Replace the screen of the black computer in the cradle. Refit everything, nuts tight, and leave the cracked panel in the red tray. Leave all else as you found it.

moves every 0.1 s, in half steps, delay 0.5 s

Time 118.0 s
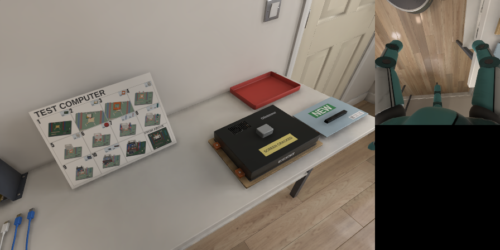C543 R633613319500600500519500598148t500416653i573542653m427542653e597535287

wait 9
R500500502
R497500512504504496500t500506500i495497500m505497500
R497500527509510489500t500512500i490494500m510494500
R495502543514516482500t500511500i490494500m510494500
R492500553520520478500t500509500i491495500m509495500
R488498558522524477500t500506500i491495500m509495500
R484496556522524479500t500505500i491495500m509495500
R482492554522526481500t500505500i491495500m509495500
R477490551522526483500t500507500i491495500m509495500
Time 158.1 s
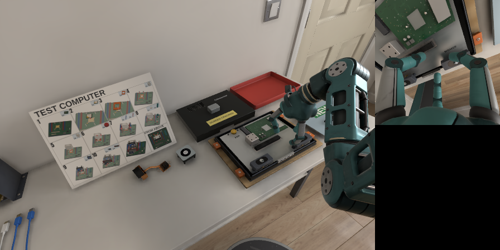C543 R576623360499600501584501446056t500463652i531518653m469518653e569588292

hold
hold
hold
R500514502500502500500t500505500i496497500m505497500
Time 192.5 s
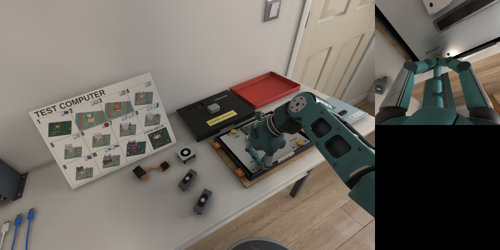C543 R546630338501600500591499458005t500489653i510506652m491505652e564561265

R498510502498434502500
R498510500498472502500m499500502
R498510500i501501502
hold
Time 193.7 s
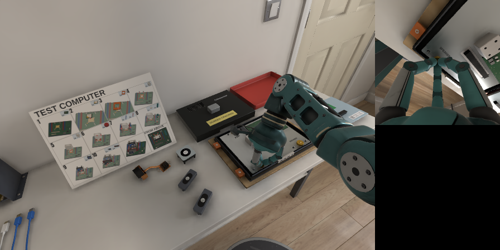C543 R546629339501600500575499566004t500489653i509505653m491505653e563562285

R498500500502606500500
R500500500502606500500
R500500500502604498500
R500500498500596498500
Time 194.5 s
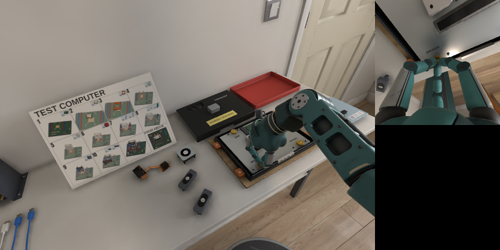C543 R546628339500600499581499441005t500489653i509505652m491505653e564561265

R500514498500462500500
R500512498498434500500
R500512500498418500500
R500512500498404500500
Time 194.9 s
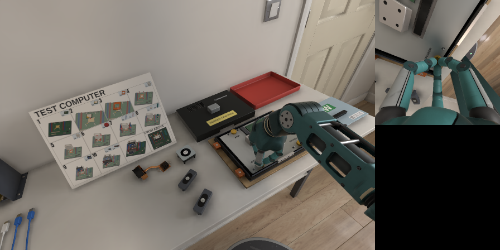C543 R546629339500600500538500407005t500489653i509505652m491505653e567560259

R500512500500394502500
R500510500500390502500i501501502m499501502
R500510502500388502500
R500512502498390502500m498501502
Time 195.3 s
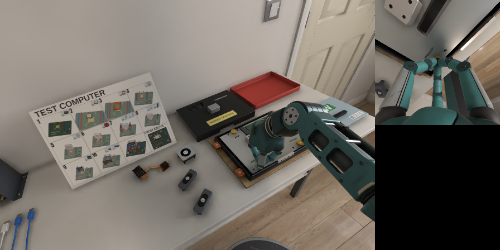C543 R546630338501600500563500422004t500489653i509505652m491505652e566560260

R500512502498390502500
R500512502498390502500i502501502
R498506502498414502500
R498496500498454502500m497502502
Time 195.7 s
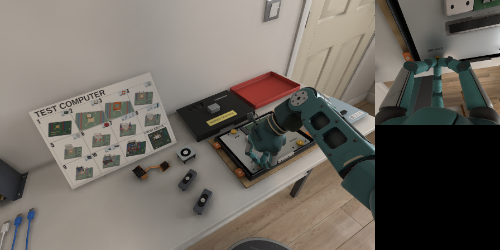C543 R546630338501600501599499485004t500489653i509505652m492505652e563562269

R498490500498508502500i503502502
R500492500500562502500
R500496498500594500500i500500499m501500500
R500498498500606500500m501499499
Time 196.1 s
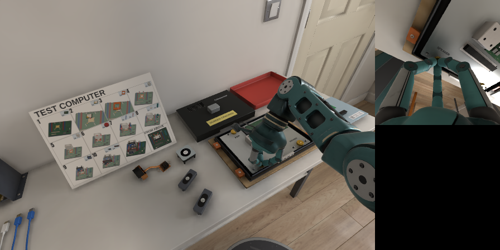C543 R546630339501600501582499558004t500489653i508505652m492505652e563562282

R498500500502606500500
R500500500502606500500
R500500500502606500500
R500500500502606500500
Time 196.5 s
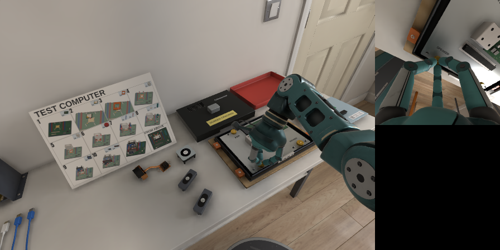C543 R546629339500600500591500542007t500489653i511506654m489506654e563562282

R498500498502602500500
R498500498502590500500
R500500500502580500500
R500508502502554500500
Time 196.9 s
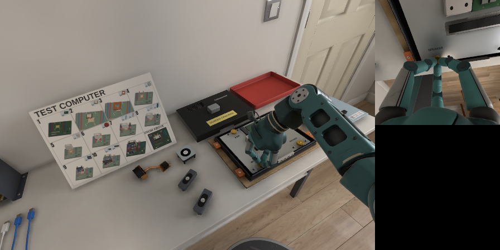C543 R546628339501600499594499467006t500489653i510506653m490506653e563562269

R498518502
R498518500498480500500
R500512500498446500500
R500512500498426500500
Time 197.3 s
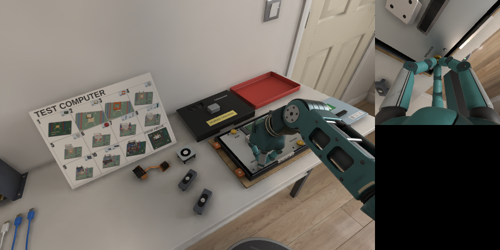C543 R546628338500600500551500414006t500489653i510506653m490506653e566560260

R500512500500410500500m500500501
R500512500500396502500
R500512500500390502500
R500512502498390502500
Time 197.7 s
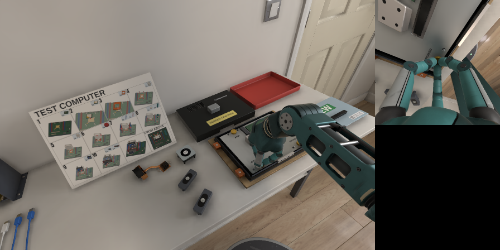C543 R546630338500600500546500411006t500489653i510506652m491505652e567560259

R500512502498390502500i499500501
R500512502498390502500
R500512502498390502500
R498512500498398502500m499500502
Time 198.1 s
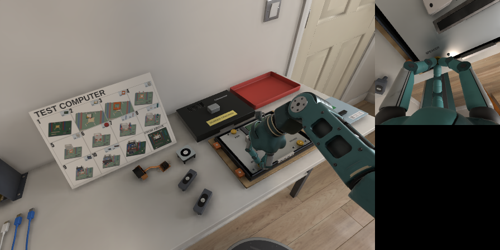C543 R546630338501600500591500458005t500489653i510506652m491505652e564561265

R498512500498434502500
Ri501501502
Rm498501502
Ri502501502
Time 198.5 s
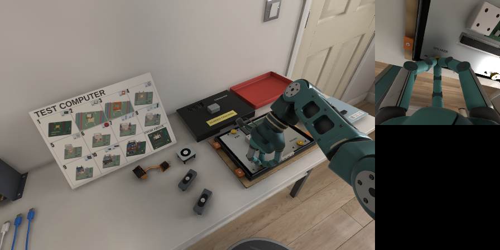C543 R546630339501600501597499524005t500489653i509505652m491505652e563562278

R498510498
R498502498m497502502
R498494498498504502500
R498492500500540502500i503502502
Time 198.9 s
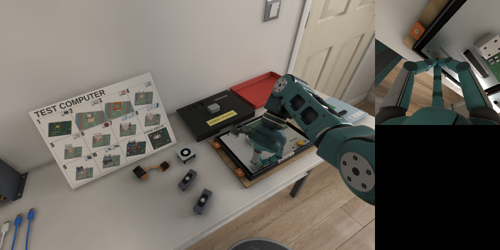C543 R546630339501600501575499566003t500489653i508505652m492505652e563562285

R500494500502580502500i501501500m499500500
R500498498500602502500i500500499m501499499
R498498498500606500500
R498500498500608500500
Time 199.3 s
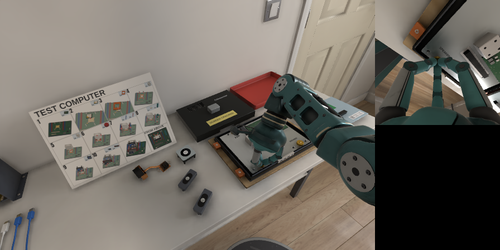C543 R546629339501600500575499566004t500489653i509505653m491505653e563562285

R498500500502608500500
R500500500502606500500
R500500500502604500500
R500500498500596500500
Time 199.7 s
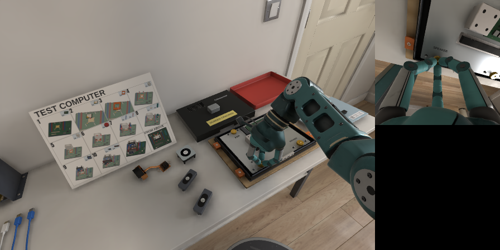C543 R546628339500600499599500515006t500489653i510506653m490506653e563562278

R500500500500586498500
R498504502502568498500
R498514502502538500500
R500518500500500500500
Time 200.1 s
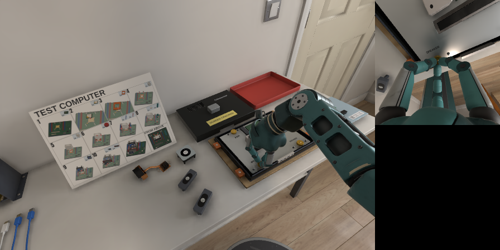C543 R546628338500600499581499441006t500489653i510506653m490506653e564561265

R500512500500462500500
R498512500500436500500i500500501
R498512500498418502500m501499499
R498512500498404502500
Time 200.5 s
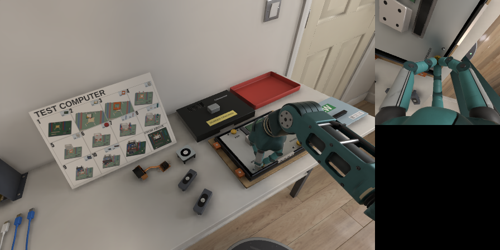C543 R546629338500600500538500407006t500489653i510506653m490506653e567560259

R498510500498394502500
R498510500500390502500i501501502m502499499
R498510500498388502500
R498510500498390502500
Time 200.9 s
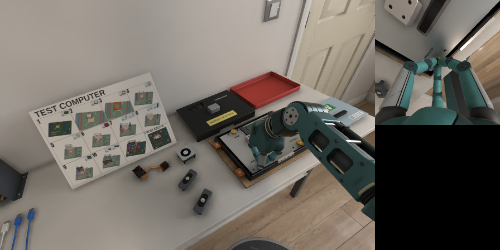C543 R546630338501600501557500418006t500489653i509505652m490506653e566560260

R498510500497390503500i502501502m503498499
R498510500495390503500
R498504500496414501500i503502503
R498496498498454502500
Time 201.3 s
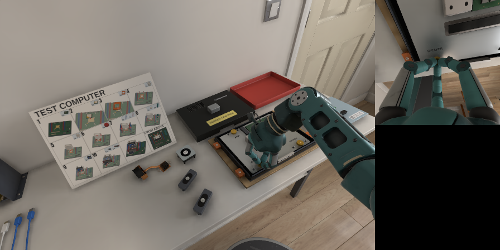C543 R546630339501600501599499485005t500489653i508505652m489506653e563562269

R498492498498508502500m504498498
R498492500500562502500i503502502
R498496498500594500500i500500499m500500499
R500498498500604500500m498501501
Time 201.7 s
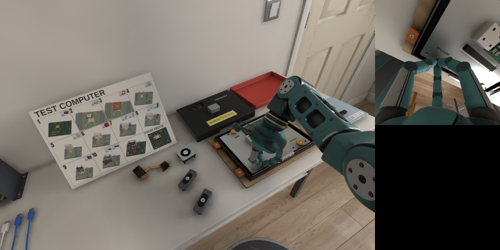C543 R546630339501600501586499551005t500489653i508505651m489506653e563562282

R500500500500606502500i499499498
R500500500502608500500
R498500500502608500500
R498500498502606500500
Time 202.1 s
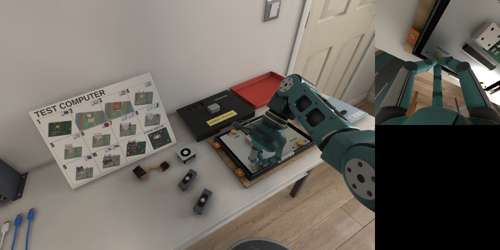C543 R546629339501600500586499550005t500489653i511506654m493504652e563562282

R500500498502600500500
R500500500500590498500
R500500502500580500500
R498508502502554500500
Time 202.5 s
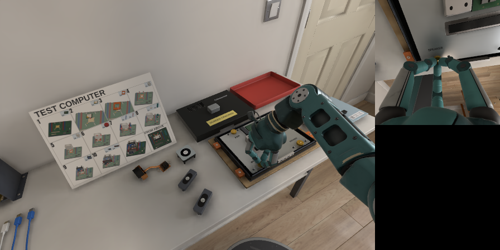C543 R546628339500600499597499476005t500489653i510506652m491505652e563562269

R498518500502520500500
R500516500500480500500
R500512498498446500500i500500501
R502512500498426500500
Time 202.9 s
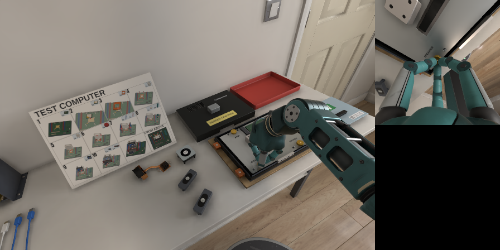C543 R546628338501600499551499414005t500489653i510506652m491505652e566560260

R500512500500410500500
R500512500500398500500
R500512500500392502500m499501502
R500512502498390502500
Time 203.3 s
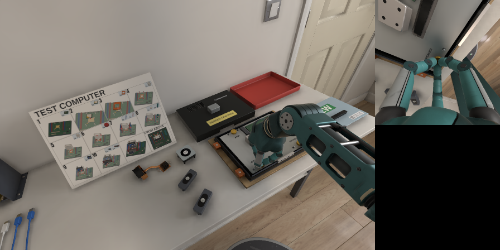C543 R546630338500600500546500411005t500489653i509505652m491505652e567560259

R500512502498390502500i501500502m498501502
R500512502498390502500
R500512502498390502500
R498512500498396502500i502501502
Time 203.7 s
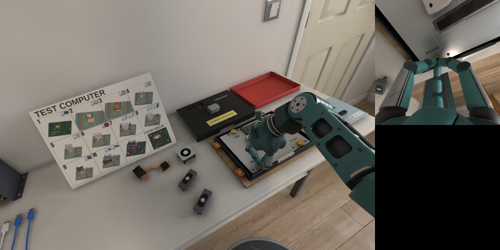C543 R546630338501600501590499457004t500489653i509505652m491505652e564561264

R498512500498432502500m497502502
Ri503502502
hold
Rm497502503
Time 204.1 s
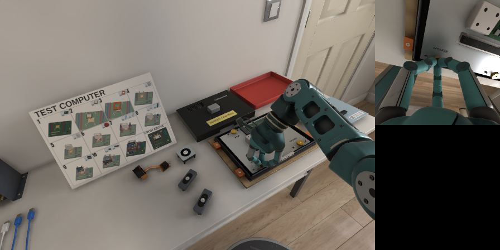C543 R546629339501600501594499533004t500489653i508505652m492505652e563562277

R498510500i504502503
R498502500m496502503
R498494500500506502500i505503503
R498494500500544502500
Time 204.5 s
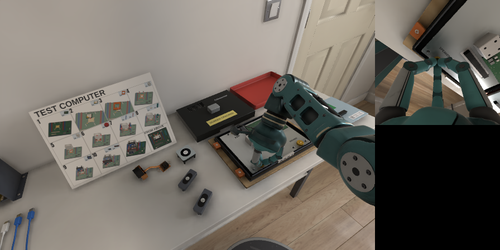C543 R546629339501600501575499566003t500489653i508504652m492505652e563562285

R500496500500586502500i503502501m498501501
R500498498500610502500i499499499m501499499
R501498496502614500500i497498498m502499498
R498498498502616500500
R498500500502614500500
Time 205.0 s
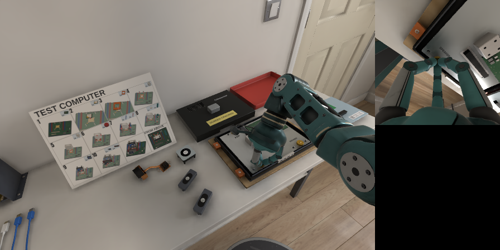C543 R546629339501600500575499566004t500489653i508505653m491505653e563562285

R500500500500608500500
R500500500500600500500
R498506500502572500500
R498516500
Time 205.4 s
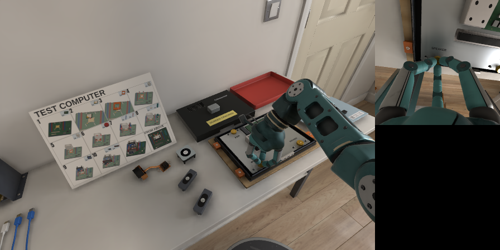C543 R546628339501600500600499500007t500489653i511506654m490506654e563562273

R500518500502484500500
R500514500500440500500
R500514500498410500500
R500512502498394500500m500500501
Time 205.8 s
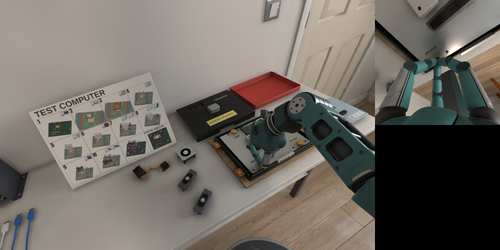C543 R546628339500600499571499429006t500489653i509505653m490506653e565561262

R500512502500384500500i501501501
R498512500500382502500
R498512500498382502500i502501502
R498512502498382502500i502501502
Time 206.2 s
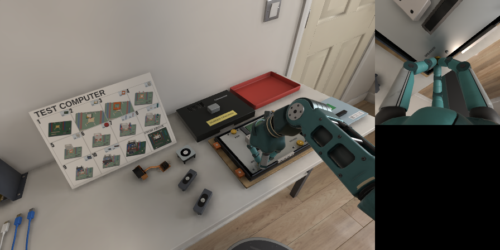C543 R546629338500600500573500432005t500489653i509505652m491505652e564561262

R498512502498394502500i503502502m498501502
R498510500496436501500
Rm497502503
Ri504503503
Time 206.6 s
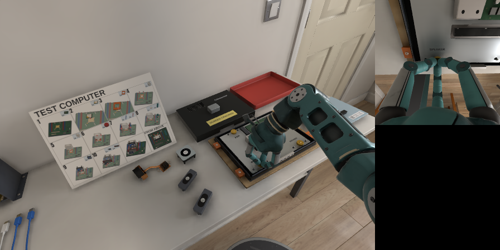C543 R546630338501600501600499504004t500489653i508505651m492505651e563562274

Ri505503503m496502503
R498508498t500496500i509505503m492505503
R498500498t500489500i515509503m485509503
R498492500500510502500t500489500i519511503m482511503
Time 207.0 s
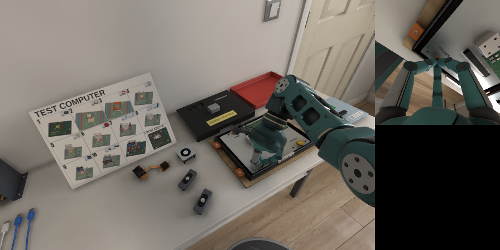C543 R546630339501600501576499565002t500489652i507504651m492504651e563562285

R498492502500548502500t500493500i517510502m484509502
R500496500500582500500t500498500i502501499m498501499
R501498496500598500500i496497498m504498498
R501498496502600500500i494496499
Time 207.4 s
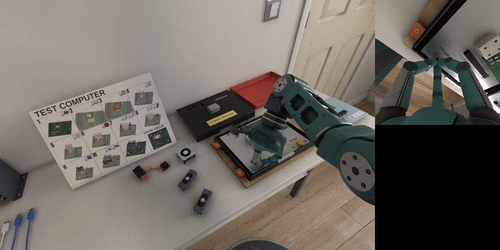C543 R546630339501600500575499566003t500488652i508505651m493504651e563562286

R500500498502602500500
R498500500502602500500
R498500502500600500500
R500500500500598500500
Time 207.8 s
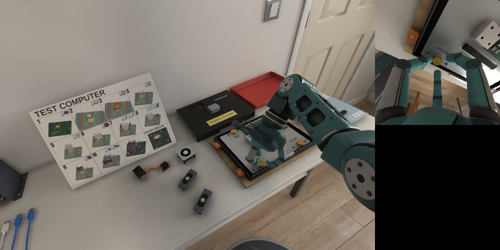C543 R546629339501600500592500540036t500478652i525515654m476514654e563562281

R500500500502592500500
R500500500502584500500
R498508502502558500500
R498518502502526500500
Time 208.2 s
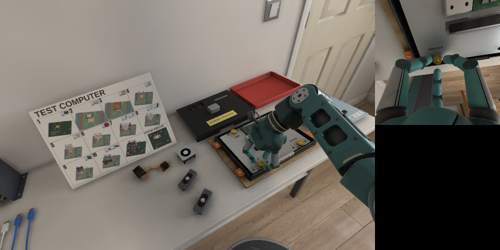C543 R546628338500600500597499477029t500478653i520511653m480511652e563562268

R498520500
R500514500
R500508500
hold
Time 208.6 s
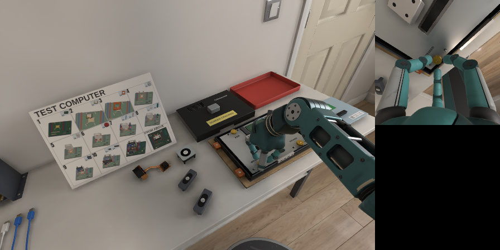C543 R546628338500600499555499416028t500478653i519511653m480511652e566560260

hold
Rt500501500i499499500
Rt500505500i495497500m504498500
Rt500505500
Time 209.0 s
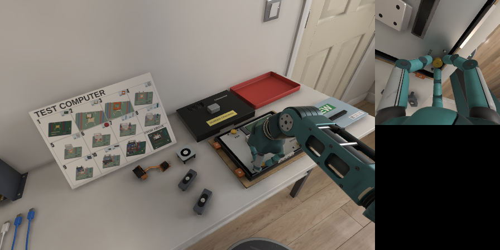C543 R546632339500600500545500410028t500478653i519511653m480511652e567560260

Rt500505500i495497500m504498500
Rt500505500m504498500
Rt500501500i499500499m504498500
Rt500506497i490494495m508496496
Rt500515492i479488488m518490489
